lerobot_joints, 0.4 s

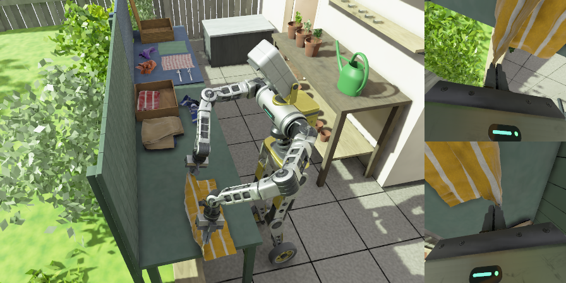R joints 94 1 -117 74 82 -80 -5, 511 -37 944, 24 -32 -92, 95 -12 29, 2. L joints 97 46 -122 79 74 -58 -53, 573 371 944, 32 26 -91, -95 13 -30, 2. Torso joints 483. Base. Camera 747 1034 2112, -24 -71 -66, -94 34 -3
{"right_j1.pos": 94.1, "right_j2.pos": 1.3, "right_j3.pos": -116.6, "right_j4.pos": 73.9, "right_j5.pos": 81.9, "right_j6.pos": -79.6, "right_j7.pos": -5.2, "right_grip.pos": 2, "left_j1.pos": 97.0, "left_j2.pos": 46.4, "left_j3.pos": -121.7, "left_j4.pos": 79.1, "left_j5.pos": 73.7, "left_j6.pos": -58.5, "left_j7.pos": -52.9, "left_grip.pos": 2, "t1.pos": 482.7, "forward.pos": 0.0, "left.pos": 0.0, "turn_left.pos": 0.0}

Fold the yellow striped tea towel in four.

{"right_j1.pos": 94.0, "right_j2.pos": 0.8, "right_j3.pos": -119.3, "right_j4.pos": 82.4, "right_j5.pos": 76.4, "right_j6.pos": -79.1, "right_j7.pos": 6.3, "right_grip.pos": 0, "left_j1.pos": 96.2, "left_j2.pos": 53.5, "left_j3.pos": -122.3, "left_j4.pos": 89.6, "left_j5.pos": 63.5, "left_j6.pos": -55.0, "left_j7.pos": -44.1, "left_grip.pos": 0, "t1.pos": 485.0, "forward.pos": 0.0, "left.pos": 0.0, "turn_left.pos": 0.0}
